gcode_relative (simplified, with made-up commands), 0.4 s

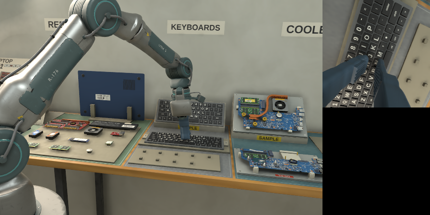R 635 -132 35, -4 -18 -98, -86 -49 13, 18. Base. Camera -217 -658 427, 77 58 -27, 60 -80 2

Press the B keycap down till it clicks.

G91 G1 X-0.2 Y0.4 Z-10.1 A-0.1 B-0.2 C-0.1 S18.1
